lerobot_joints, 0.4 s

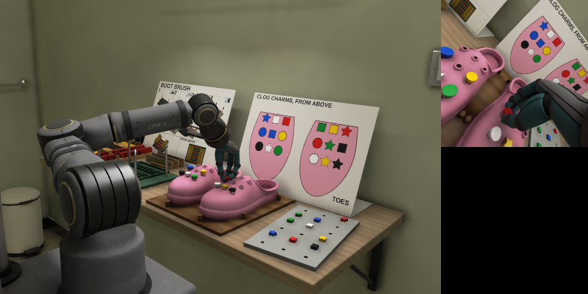R joints -83 86 -102 110 100 67 -30, 515 154 89, 0 0 -100, 100 0 0, 10, tips 13 26 105, 21 49 106, 5 48 105. Torso joints 531. Base. Camera -238 -530 420, 71 67 -24, 69 -72 3
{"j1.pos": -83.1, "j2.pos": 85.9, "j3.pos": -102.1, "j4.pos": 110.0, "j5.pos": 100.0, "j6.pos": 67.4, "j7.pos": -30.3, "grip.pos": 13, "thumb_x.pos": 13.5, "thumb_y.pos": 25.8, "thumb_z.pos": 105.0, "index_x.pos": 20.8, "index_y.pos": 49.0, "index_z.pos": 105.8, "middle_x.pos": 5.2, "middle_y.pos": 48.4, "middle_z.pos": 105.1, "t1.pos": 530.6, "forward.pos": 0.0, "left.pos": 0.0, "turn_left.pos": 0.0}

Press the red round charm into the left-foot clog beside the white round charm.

{"j1.pos": -83.1, "j2.pos": 85.9, "j3.pos": -102.0, "j4.pos": 110.0, "j5.pos": 100.0, "j6.pos": 67.4, "j7.pos": -30.3, "grip.pos": 18, "thumb_x.pos": 13.1, "thumb_y.pos": 22.7, "thumb_z.pos": 105.4, "index_x.pos": 21.2, "index_y.pos": 51.3, "index_z.pos": 106.2, "middle_x.pos": 5.3, "middle_y.pos": 50.9, "middle_z.pos": 105.5, "t1.pos": 530.6, "forward.pos": 0.0, "left.pos": -0.1, "turn_left.pos": 0.0}
